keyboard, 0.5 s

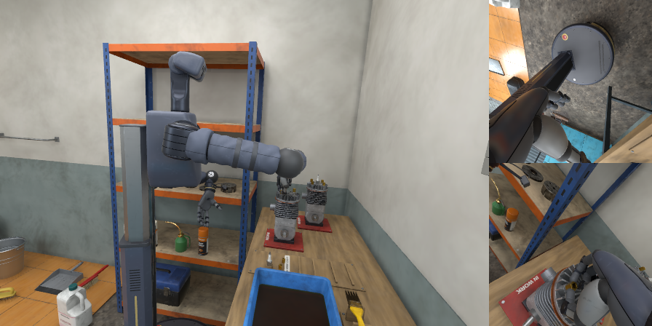R 197 347 1108, 0 100 0, -20 0 98, 3, tips 17 34 105, 18 59 106, 7 43 71, -10 40 64, -21 40 57. L -133 483 1114, 42 40 -81, 60 -80 -9, 96, tips 15 12 123, 21 -106 124, 4 -106 125, -13 -107 122, -28 -104 102. Base. Camera 602, 1 18 98, 100 -5 0

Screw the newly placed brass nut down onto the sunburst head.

R> r1 x2 thumb 0 3 0 index 1 -3 0 middle 0 0 -5 ring 0 0 -4 little 0 0 -3
